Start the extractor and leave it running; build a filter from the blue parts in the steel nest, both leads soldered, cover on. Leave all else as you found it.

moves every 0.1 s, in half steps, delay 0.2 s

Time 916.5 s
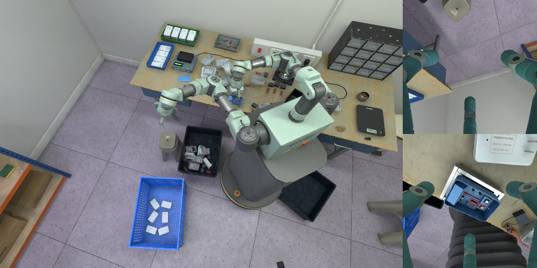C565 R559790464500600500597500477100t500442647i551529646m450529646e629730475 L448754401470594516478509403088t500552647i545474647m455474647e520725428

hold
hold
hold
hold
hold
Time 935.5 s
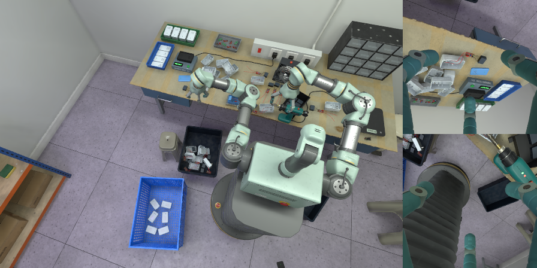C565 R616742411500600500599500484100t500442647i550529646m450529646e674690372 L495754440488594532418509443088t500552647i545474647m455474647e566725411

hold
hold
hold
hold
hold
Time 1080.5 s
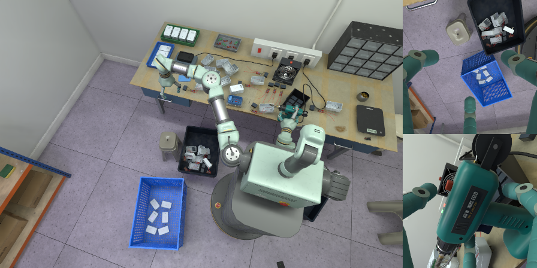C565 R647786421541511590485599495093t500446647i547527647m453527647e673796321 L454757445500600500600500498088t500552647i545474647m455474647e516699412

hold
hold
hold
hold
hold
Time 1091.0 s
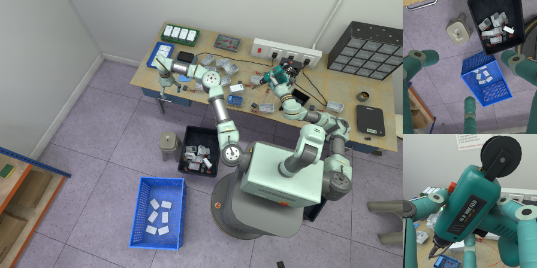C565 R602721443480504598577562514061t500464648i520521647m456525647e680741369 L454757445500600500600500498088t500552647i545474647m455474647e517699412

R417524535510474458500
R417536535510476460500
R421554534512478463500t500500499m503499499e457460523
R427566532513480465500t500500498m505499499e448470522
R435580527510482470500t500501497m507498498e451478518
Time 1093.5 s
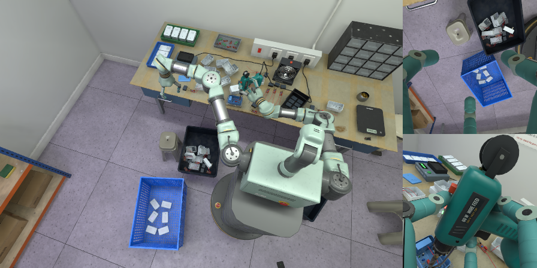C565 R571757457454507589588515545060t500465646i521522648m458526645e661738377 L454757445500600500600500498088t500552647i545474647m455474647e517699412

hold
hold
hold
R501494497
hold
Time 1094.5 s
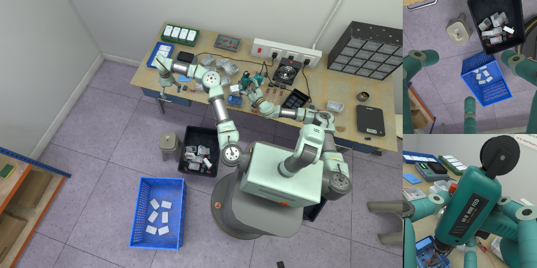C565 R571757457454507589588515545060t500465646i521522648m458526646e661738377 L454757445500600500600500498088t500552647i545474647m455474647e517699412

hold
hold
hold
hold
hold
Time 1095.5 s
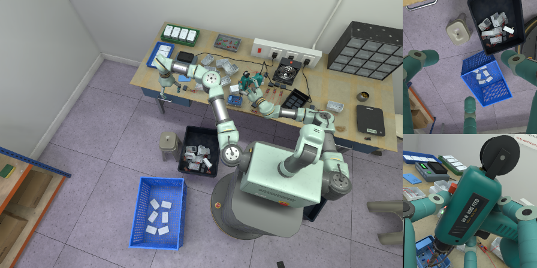C565 R571757457454507589588515545060t500465646i521522648m458526646e661738377 L454757445500600500600500498088t500552647i545474647m455474647e517699412

hold
hold
hold
hold
hold
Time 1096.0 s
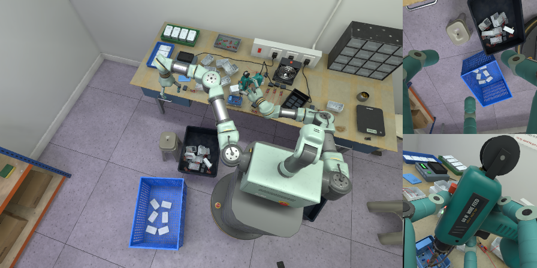C565 R571757457454507589588515545060t500465646i521522648m458526646e661738377 L454757445500600500600500498088t500552647i545474647m455474647e517699412

hold
hold
hold
hold
hold
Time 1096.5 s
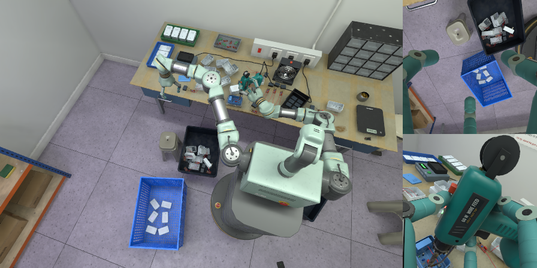C565 R571757457454507589588515545060t500465646i521522648m458526646e661738377 L454757445500600500600500498088t500552647i545474647m455474647e517699412

hold
hold
R502498499
R504502505
R505510513
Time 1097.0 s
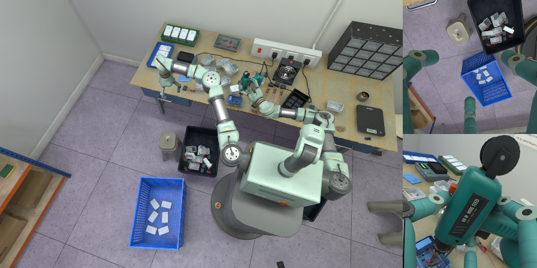C565 R571757457454507589588515545060t500465646i521522648m458526646e661738377 L454757445500600500600500498088t500552647i545474647m455474647e517699412

R506516517
R507522519
R506526515
R506526511
R504524505
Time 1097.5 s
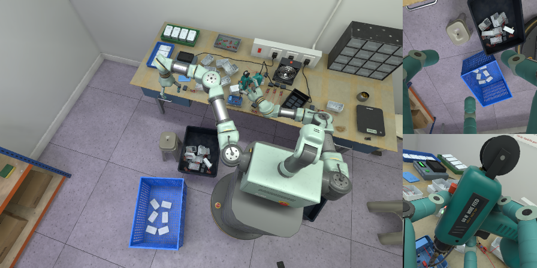C565 R572761461454507589588515545060t500465646i521522648m458526646e660739377 L454757445500600500600500498088t500552647i545474647m455474647e517699412

R503520501
R501516497
R501510497
R501504497
hold
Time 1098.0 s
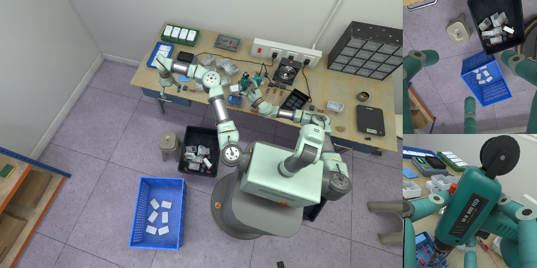C565 R572766462454507589588515545060t500465646i521522648m458526646e659744376 L454757445500600500600500498088t500552647i545474647m455474647e517699412

hold
hold
hold
hold
hold
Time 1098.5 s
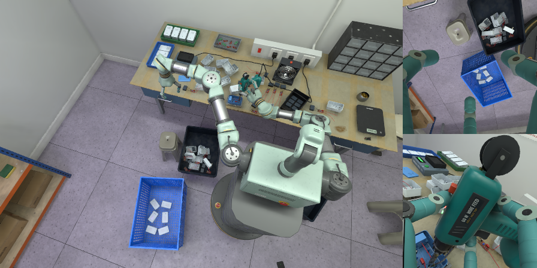C565 R572767462454507588588515545060t500465646i521522648m458526646e658744376 L454757445500600500600500498088t500552647i545474647m455474647e517699412

hold
hold
hold
hold
hold
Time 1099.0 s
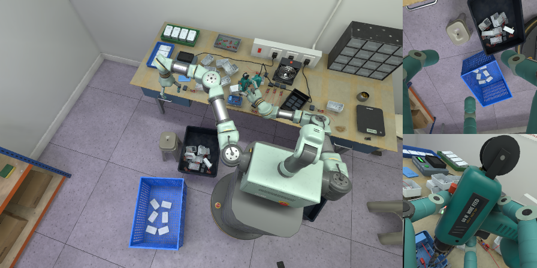C565 R572767462454507589588515545060t500465646i521522648m458526646e658744376 L454757445500600500600500498088t500552647i545474647m455474647e517699412

hold
hold
hold
hold
hold
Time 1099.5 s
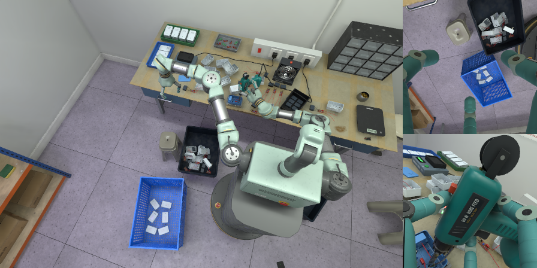C565 R572767462454507589588515545060t500465646i521522648m458526646e658744376 L454757445500600500600500498088t500552647i545474647m455474647e517699412

R502496495
R502498495
R502500495
R502502495
R502502495
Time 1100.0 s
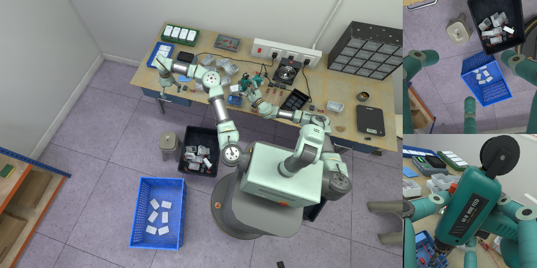C565 R572767462454507589588515545060t500465646i521522648m458526646e659744376 L454757445500600500600500498088t500552647i545474647m455474647e517699412

R500502496
R501502497
hold
R501500497
hold
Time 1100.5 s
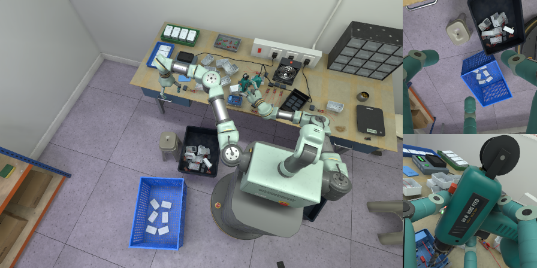C565 R572768462454507589588515545060t500465646i521522648m458526646e658745375 L454757445500600500600500498088t500552647i545474647m455474647e517699412

hold
hold
hold
hold
R500498496
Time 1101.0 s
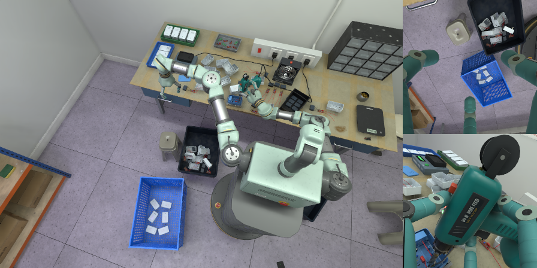C565 R572768462454507589588515545060t500465646i521522648m458526646e658745375 L454757445500600500600500498088t500552647i545474647m455474647e517699412

hold
hold
hold
hold
hold
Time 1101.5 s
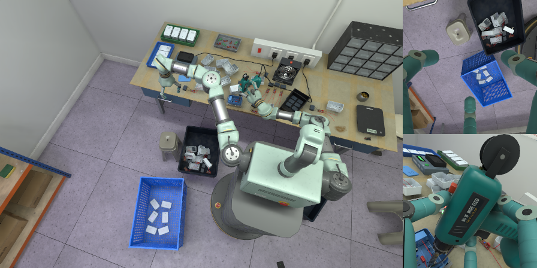C565 R572769462454507589588515545060t500465646i521522648m458526646e658746375 L454757445500600500600500498088t500552647i545474647m455474647e517699412

hold
hold
hold
hold
hold
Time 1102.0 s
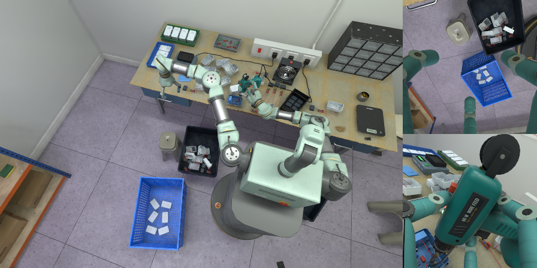C565 R572769462454507589588515545060t500465646i521522648m459526646e658746375 L454757445500600500600500498088t500552647i545474647m455474647e517699412

hold
hold
hold
hold
hold
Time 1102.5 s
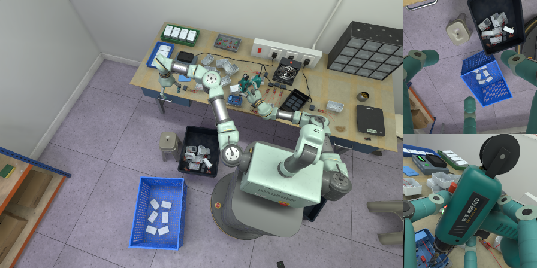C565 R572769462454507589588515545060t500465646i521522648m459526646e658746375 L454757445500600500600500498088t500552647i545474647m455474647e517699412

hold
hold
hold
hold
hold
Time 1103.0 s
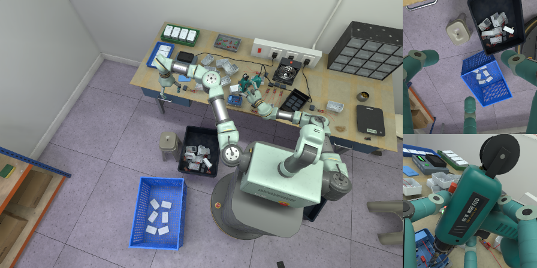C565 R572769462454507589588515545060t500465646i521522648m459526646e658746375 L454757445500600500600500498088t500552647i545474647m455474647e517699412

hold
hold
hold
hold
hold
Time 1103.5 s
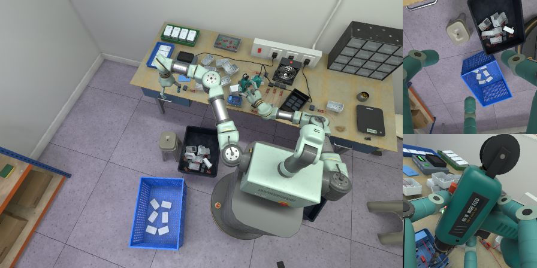C565 R572769462454507589588515545060t500465646i521522648m459526646e658746375 L454757445500600500600500498088t500552647i545474647m455474647e517699412

hold
hold
hold
hold
hold
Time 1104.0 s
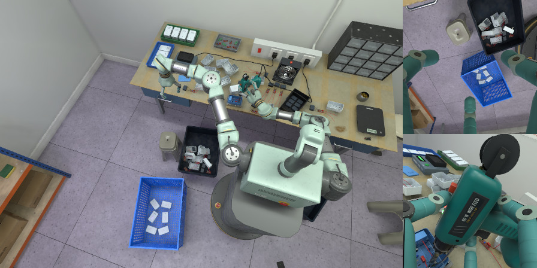C565 R572769462454507589588515545060t500465646i521522648m459526646e658746375 L454757445500600500600500498088t500552647i545474647m455474647e517699412

hold
hold
hold
hold
hold
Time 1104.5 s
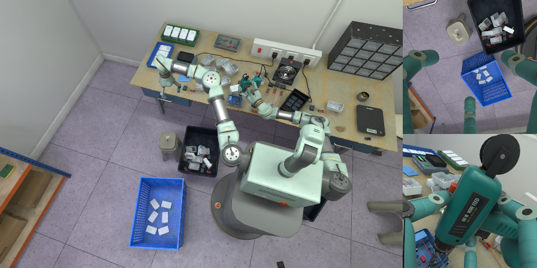C565 R572769462454507589588515545060t500465646i521522648m459526646e658746375 L454757445500600500600500498088t500552647i545474647m455474647e517699412

hold
hold
hold
hold
hold
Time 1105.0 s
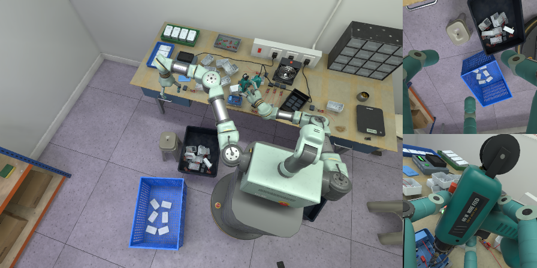C565 R572769462454507589588515545060t500465646i521522648m459526646e658746375 L454757445500600500600500498088t500552647i545474647m455474647e517699412

hold
hold
hold
hold
hold
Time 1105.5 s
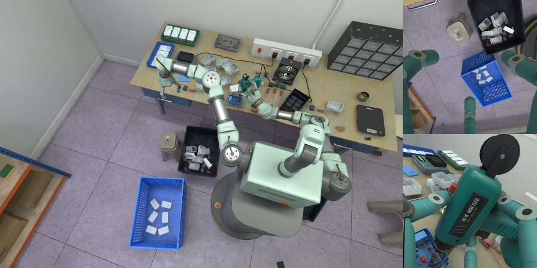C565 R572769462454507589588515545060t500465646i521522648m459526646e658746375 L454757445500600500600500498088t500552647i545474647m455474647e517699412

hold
hold
hold
hold
hold
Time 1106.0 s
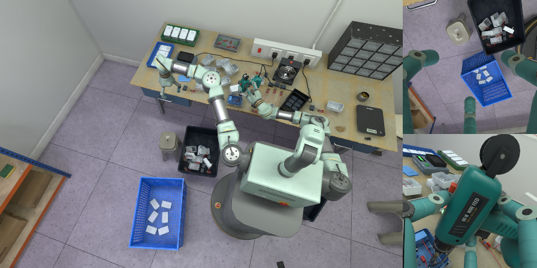C565 R572769462454507589588515545060t500465646i521522648m459526646e658746375 L454757445500600500600500498088t500552647i545474647m455474647e517699412

hold
hold
hold
hold
hold
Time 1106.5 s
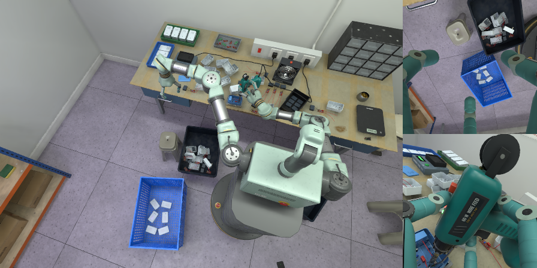C565 R572769462454507589588515545060t500465646i521522648m459526646e658746375 L454757445500600500600500498088t500552647i545474647m455474647e517699412

hold
hold
hold
hold
hold
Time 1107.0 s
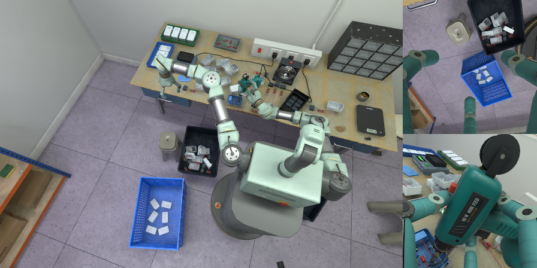C565 R572769462454507589588515545060t500465646i521522648m459526646e658746375 L454757445500600500600500498088t500552647i545474647m455474647e517699412

hold
hold
hold
Rm504496501
Rm512490501
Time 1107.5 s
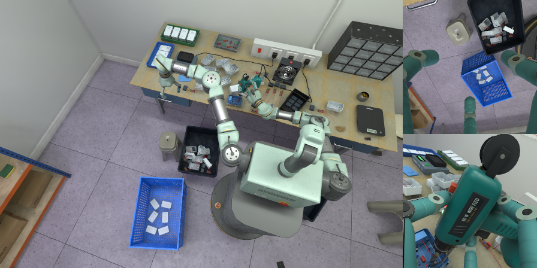C565 R572769462454507589588515545060t500465646i521522648m459526646e658746375 L454757445500600500600500498088t500552647i545474647m455474647e517699412

hold
Rm511492500
Rt500512497m508493499
hold
hold
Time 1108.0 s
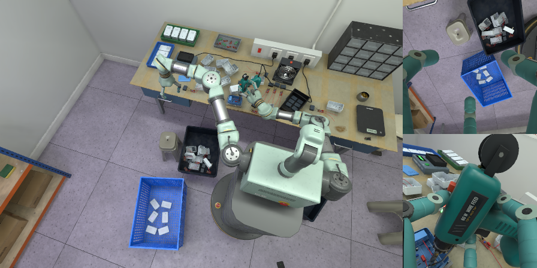C565 R572769462454508588588515545058t500464646i522520648m461524648e658745375 L454757445500600500600500498088t500552647i545474647m455474647e517699412

hold
hold
hold
hold
hold
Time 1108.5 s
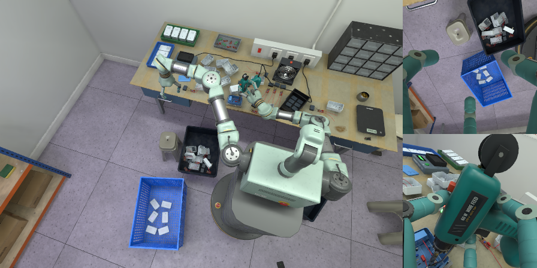C565 R572769462454508588588515545058t500464646i522520648m461523648e658745375 L454757445500600500600500498088t500552647i545474647m455474647e517699412

hold
hold
hold
hold
hold
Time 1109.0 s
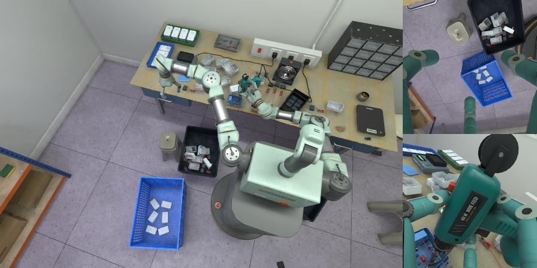C565 R572769462454508588588515545058t500464646i522520648m461523648e658745375 L454757445500600500600500498088t500552647i545474647m455474647e517699412

hold
hold
hold
hold
hold
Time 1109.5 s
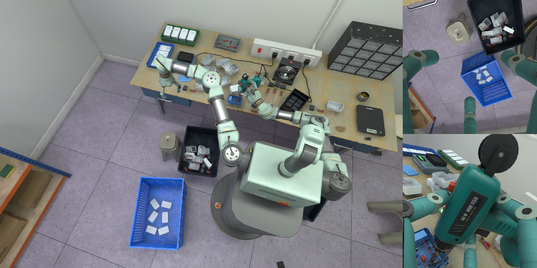C565 R572769462454508588588515545058t500464646i522520648m461523648e658745375 L454757445500600500600500498088t500552647i545474647m455474647e517699412

hold
hold
hold
hold
hold
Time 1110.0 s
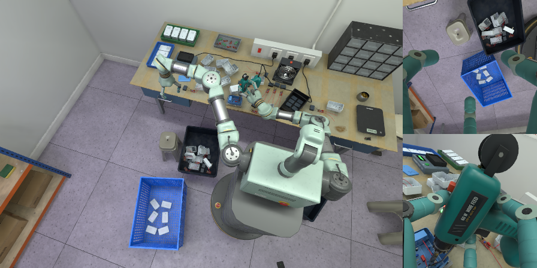C565 R572769462454508588588515545058t500464646i522520648m461523648e658745375 L454757445500600500600500498088t500552647i545474647m455474647e517699412

hold
hold
hold
hold
hold
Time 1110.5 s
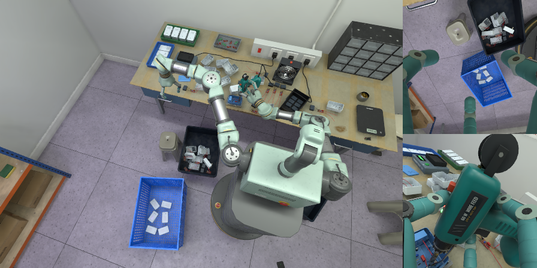C565 R572769462454508588588515545058t500464646i522520648m461523648e658745375 L454757445500600500600500498088t500552647i545474647m455474647e517699412

hold
hold
hold
hold
hold
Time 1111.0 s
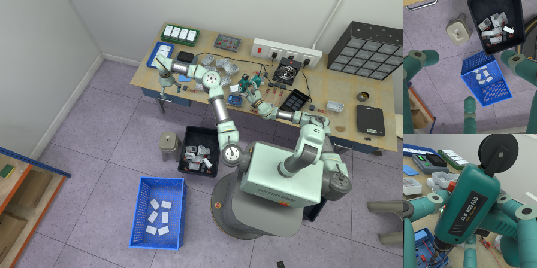C565 R572769462454508588588515545058t500464646i522520648m461523648e658745375 L454757445500600500600500498088t500552647i545474647m455474647e517699412

hold
hold
Ri500493499m502498499
Ri496485497m518488498
Rm519488498
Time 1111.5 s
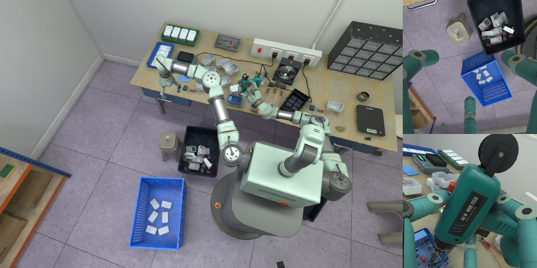C565 R572769462454508588588515545059t500464646i522520648m461524648e658745375 L454757445500600500600500498088t500552647i545474647m455474647e517699412

hold
Rt500514496i494487497m513490498
hold
Rm511489498
hold
